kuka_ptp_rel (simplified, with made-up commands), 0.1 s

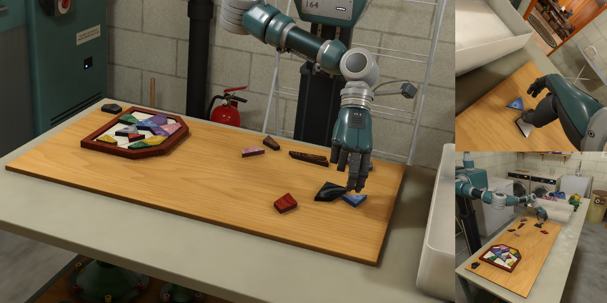R joints 79 -6 -97 66 -134 65 -110, 598 225 66, 1 -2 -100, 96 26 0, 41, tips 15 19 124, 24 75 125, 6 75 126, -10 40 66, -21 39 59. Torso joints 746. Base. Camera 1771 382 656, -85 -31 -43, -37 93 7

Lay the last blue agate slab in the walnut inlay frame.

PTP_REL {A1 -0.93, A2 -0.38, A3 0.83, A4 -1.15, A5 -0.26, A6 -0.50, A7 -1.73}
GRIP(40.8)
